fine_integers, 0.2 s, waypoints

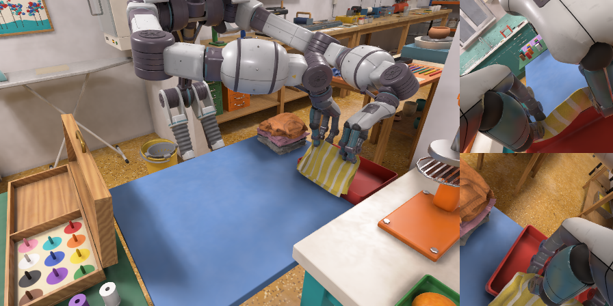R 772 60 126, 8 -21 -98, -2 98 -21, 0, tips 22 50 151, 32 69 153, 5 70 153. L 892 65 126, 8 -23 -97, -3 97 -23, 0, tips 23 -52 151, 33 -70 154, 6 -70 153. Base. Camera 1302 -621 585, -73 46 -51, 55 83 -5
77197,6008,12591,-432,30488,-3228,0,2202,4978,15141,3220,6913,15327,527,6981,15336,89225,6505,12633,-548,30446,-3526,0,2278,-5189,15124,3276,-6978,15354,598,-6985,15297,0,0,0

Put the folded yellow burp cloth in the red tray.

77287,6833,11688,-447,30441,-3570,0,2570,7971,13735,2893,5021,14515,618,5961,14856,89291,7327,11611,-553,30417,-3789,0,2615,-8000,13737,2949,-5004,14445,646,-6146,14905,-2,-1,0
